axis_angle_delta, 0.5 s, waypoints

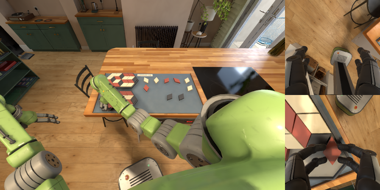R 572 16 40, 1 0 -100, -58 81 -1, 26, tips 19 -22 131, 18 20 131, -18 20 131, -18 -22 131. L 508 382 153, 0 0 -100, 29 -96 0, 126, tips 18 74 147, 18 -74 147, -18 -74 147, -18 74 147. Base. Head -25 53. Camera 102 -29 710, 55 -25 -80, -42 -91 0

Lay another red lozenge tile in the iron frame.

right position: -0.4 -0.2 -0.8; rotation: 0.37 0.36 -0.86 0.1; gripper: 1.1; thumb: 0.0 0.5 -0.3; index: -0.1 -1.0 -0.4; middle: 0.0 -0.8 -0.4; ring: -0.1 1.1 -0.5
left position: 0.0 0.0 0.0
base: 0.0 0.0 0.0
